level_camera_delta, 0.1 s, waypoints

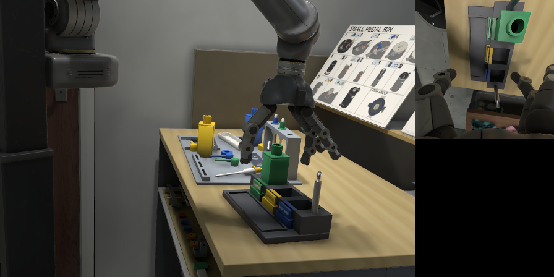R 172 260 940, -5 100 -2, 95 5 30, 122, tips 0 -76 176, 30 125 157, 0 70 178, -30 125 157. Base. Camera 1234, 2 24 97, 100 -6 0

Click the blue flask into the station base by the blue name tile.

R503486586500502501477t500509500i500500500m500484500r500501500 B500500500
